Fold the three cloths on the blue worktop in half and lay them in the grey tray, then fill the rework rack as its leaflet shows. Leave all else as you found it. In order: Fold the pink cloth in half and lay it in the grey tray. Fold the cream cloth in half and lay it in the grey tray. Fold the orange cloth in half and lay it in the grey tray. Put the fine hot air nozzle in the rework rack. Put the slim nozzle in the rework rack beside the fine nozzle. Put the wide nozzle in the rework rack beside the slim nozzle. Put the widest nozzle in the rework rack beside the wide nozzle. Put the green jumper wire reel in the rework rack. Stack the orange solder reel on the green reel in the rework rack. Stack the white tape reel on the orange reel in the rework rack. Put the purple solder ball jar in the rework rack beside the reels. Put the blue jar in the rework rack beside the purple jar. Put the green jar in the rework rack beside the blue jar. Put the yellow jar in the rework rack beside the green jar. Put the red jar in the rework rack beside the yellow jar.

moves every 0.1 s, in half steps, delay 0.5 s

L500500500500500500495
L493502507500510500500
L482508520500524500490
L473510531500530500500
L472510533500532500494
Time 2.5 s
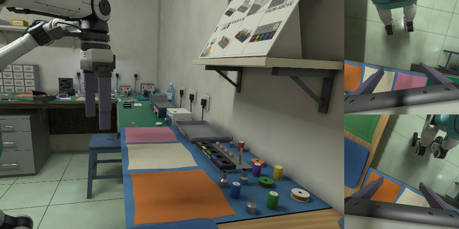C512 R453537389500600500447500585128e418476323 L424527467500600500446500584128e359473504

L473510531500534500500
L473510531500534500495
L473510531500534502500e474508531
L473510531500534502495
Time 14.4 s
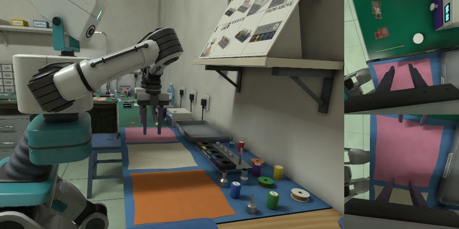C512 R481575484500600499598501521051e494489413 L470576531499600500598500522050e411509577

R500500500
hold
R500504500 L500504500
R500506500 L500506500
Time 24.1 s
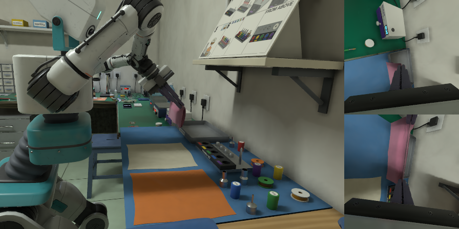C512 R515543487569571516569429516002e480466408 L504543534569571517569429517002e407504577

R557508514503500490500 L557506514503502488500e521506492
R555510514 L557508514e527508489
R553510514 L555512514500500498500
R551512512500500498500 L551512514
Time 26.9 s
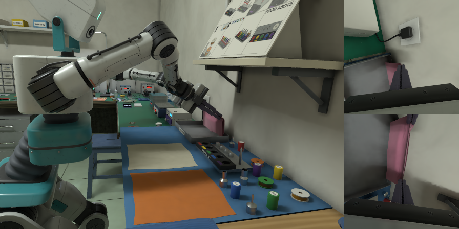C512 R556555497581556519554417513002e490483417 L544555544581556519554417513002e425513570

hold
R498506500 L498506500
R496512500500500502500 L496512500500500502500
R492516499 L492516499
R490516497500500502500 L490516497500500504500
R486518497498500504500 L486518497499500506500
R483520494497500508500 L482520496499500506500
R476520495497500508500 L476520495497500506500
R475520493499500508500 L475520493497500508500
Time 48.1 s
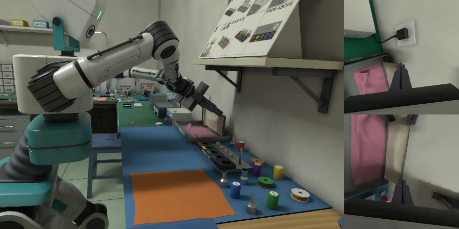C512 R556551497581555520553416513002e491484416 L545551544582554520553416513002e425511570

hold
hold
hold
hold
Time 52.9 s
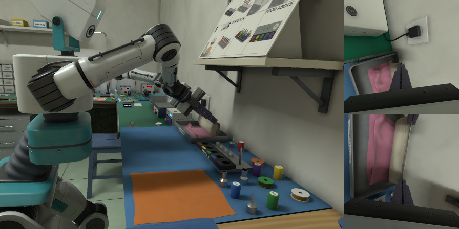C512 R549561495576562518561422514002e492486416 L537561542576563518561422515002e423511571

R477520493499500510500 L477522493497500510500
R477522493497500510500 L476522495497500508500
R476522495497500510500 L476524495497500510500
R476522495497500512500 L476522495499500512500
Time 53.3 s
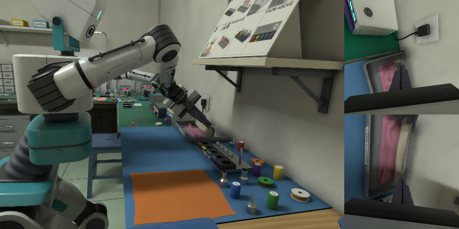C512 R543566493572568517566426516002e492486416 L531566541571568517566426516002e422512572

R479522494497500512500 L477522493499500512500
R479520494497500510500 L479520494497500510500
R486514497499500506500 L486514497497500508500
hold
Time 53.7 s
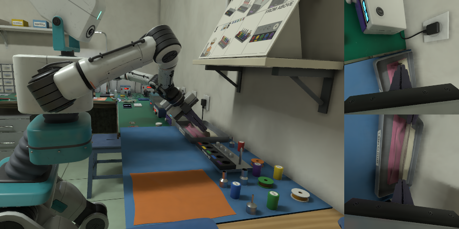C512 R537571492567573516571432517002e492487415 L526571540567573516571431517002e421513573

hold
hold
R500496500500500500514 L500496502500500498514
R498494500 L500494500
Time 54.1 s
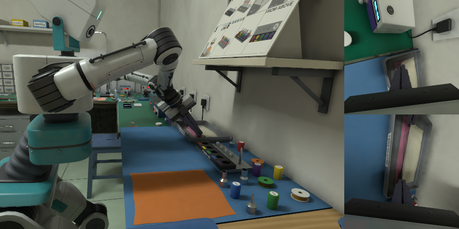C512 R533575491562577515575437518002e493488415 L522575539561578514576437518002e420513573

L498496500
hold
R498496500500500502500 L496496500500500502500e500486498
R494490497 L494492497500500504500e500484498
R488484497500500502500 L488484495
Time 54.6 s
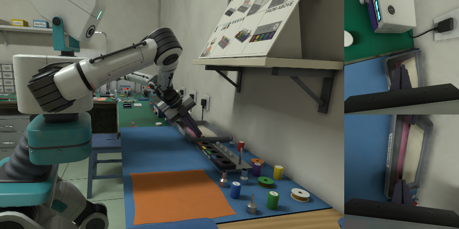C512 R533574491561578515576437518002e493488414 L522574539561578514575437518002e420513573

R482478498498500504500 L482480496500500504500
R480474496 L480474496
R477472493500500504500 L479470494500500504500
R469466489499500510500 L469466489497500510500
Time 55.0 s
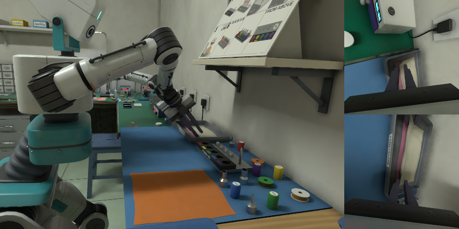C512 R533574491561578515576438518016e493487414 L521573539561578515576437518016e420511573

R464460482496500518500e492472477 L462460484496500518500
R454452477494500519500 L454452477496500522500
R450450475494500519500 L453450473496500520500
R468468482497500512500 L470468483497500512500
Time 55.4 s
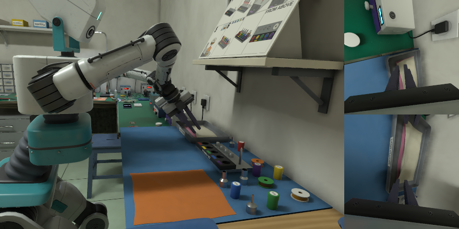C512 R529569490559579514577439519016e492484412 L517569538559579514577439518016e418508574

L490490495
L500502500
hold
R499500494500500502500 L499500494500498502500
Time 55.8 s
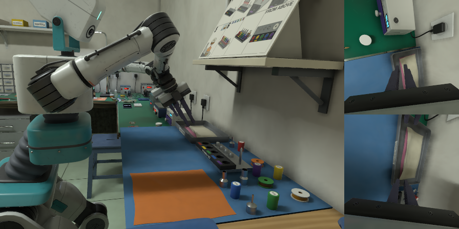C512 R520559486549586512584449520016e490477406 L508559534549586512584450520016e417502573

R495500471497494508500 L487500468497494508500
R492498445493490513508 L477498437495490513508
R491498431492488517500 L470496422492488515500
R489498430492488517500 L468496422492486517500
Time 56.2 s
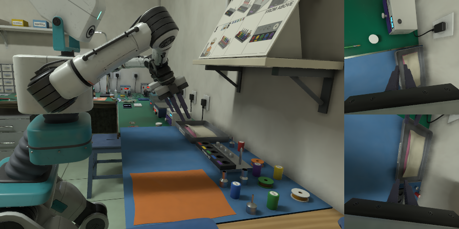C512 R517556485546588511586453521016e490477405 L506556532546588511586453520016e417501573

R489498432492488517500 L470498424492488517500e544476461
R489496430492488517516 L470498422492488517516
R489496430492488517500 L468498422492488517500
R489498430492488517500 L468496422492488517500
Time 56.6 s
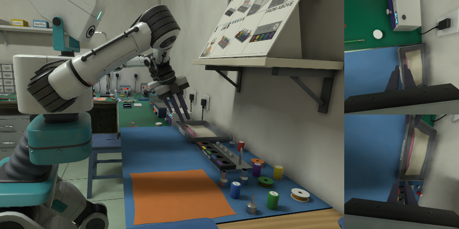C512 R516556477539591510587459526016e491478394 L502556523539591511588460526016e424498568

R489498430492488517500 L470496424492486517500
R489496430490486517500e491510449 L470496422492488517500
R489496430490486517500e489510453 L470496420492488517500
R489496430492488517511e489514453 L468496422492488517511
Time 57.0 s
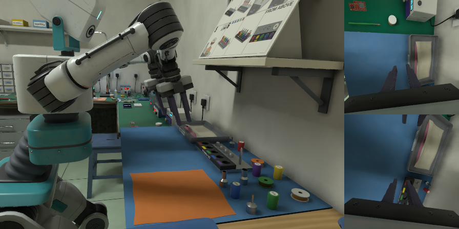C512 R513555461526596509589472537032e492480379 L495556506526596508589473537032e434494559

R489496430492488517500 L468496422492488517500
R491496437492488517500 L472496427492488515500e525490452
R494498461 L483498454495492510500e515494469
hold
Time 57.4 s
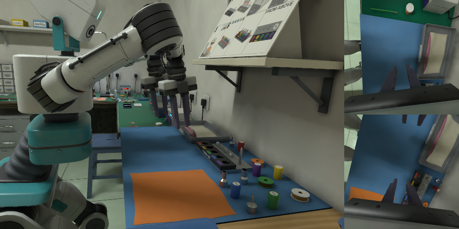C512 R511555446513599505587486547032e490483367 L488555489513599505587486547032e442492548

hold
R500500500498500500500
hold
hold
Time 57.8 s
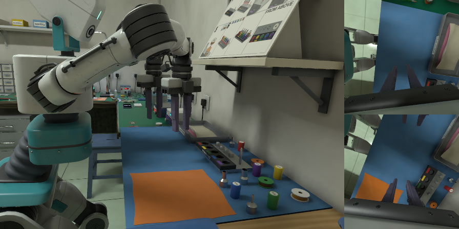C512 R509554432500600501583499555040e488487359 L482554473501600501584499555043e448490539

hold
B499500497
B499500486
B500500471
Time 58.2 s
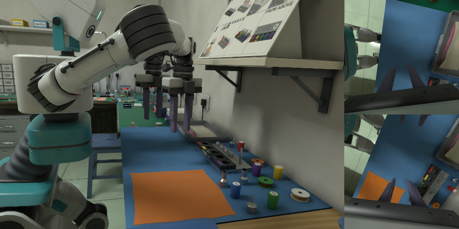C512 R508554431500600500583500555043e488487359 L482554472500600500583500555043e448491539

L500500498 B501500456
R500500498 B500500445
L500500498 B500500436
B500500431
L500500498 B500500429
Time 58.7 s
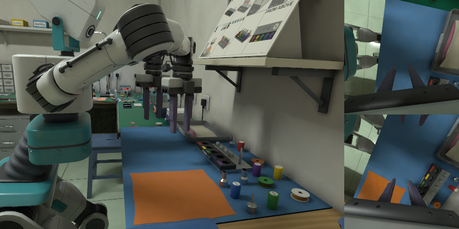C512 R508554428500600500585500553043e484486355 L482554470500600500585500553043e451491537

B500500431
B500500437
R500500500 B500500446
B500500457
